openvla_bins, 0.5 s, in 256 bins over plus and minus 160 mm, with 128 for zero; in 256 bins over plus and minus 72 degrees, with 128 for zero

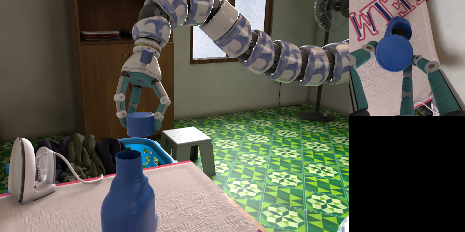R -93 10 720, -20 95 -22, -93 -11 36, 33, tips 0 -61 146, 5 5 148, -4 4 147. Camera 557, 0 -96 -29

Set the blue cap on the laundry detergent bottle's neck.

115 147 100 133 127 131 84 128 128 128 128 128 128 128 128 128
